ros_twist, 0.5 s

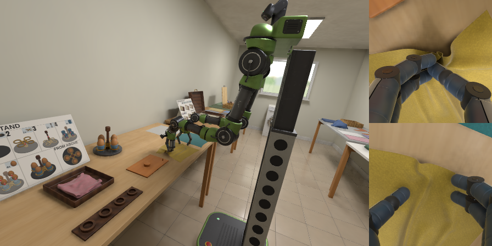R 533 -109 849, -1 0 -100, -93 -36 1, 51, tips 0 -35 145, 12 33 147, -12 33 146. L 545 111 859, -1 0 -100, 88 -48 -1, 0, tips 0 5 145, 12 -2 146, -12 -3 147. Base. Camera 2 1130 1381, 39 -88 -26, -90 -43 11

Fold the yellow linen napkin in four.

right_twist: {linear: {x: -0.001, y: 0.000, z: -0.012}, angular: {x: 0.00, y: 0.00, z: -0.01}}
right_gripper: {position: 0.051}
right_thumb: {thumb_x: 0.000, thumb_y: 0.000, thumb_z: 0.000}
right_index: {index_x: 0.000, index_y: 0.000, index_z: 0.000}
right_middle: {middle_x: 0.000, middle_y: 0.000, middle_z: 0.000}
left_twist: {linear: {x: 0.000, y: 0.000, z: 0.000}, angular: {x: 0.00, y: 0.00, z: 0.00}}
left_gripper: {position: 0.000}
left_thumb: {thumb_x: 0.000, thumb_y: 0.000, thumb_z: 0.000}
left_index: {index_x: 0.000, index_y: 0.000, index_z: 0.000}
left_middle: {middle_x: 0.000, middle_y: 0.000, middle_z: 0.000}
cmd_vel: {linear: {x: 0.000, y: 0.000}, angular: {z: 0.000}}
